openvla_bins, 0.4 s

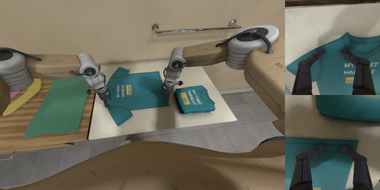R 153 7 663, 0 54 84, 13 84 -53, 42, tips 0 -29 146, 0 29 146. L -223 46 639, 0 54 84, -12 -84 54, 41, tips 0 29 145, 0 -29 146. Base. Head -7 57. Camera 1380, 0 -54 -84

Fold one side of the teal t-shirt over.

128 128 128 128 128 128 87 128 128 128 128 128 128 128 128 128 128 128 128 57 128 126 128 128 130 128 128 128 128 128 128
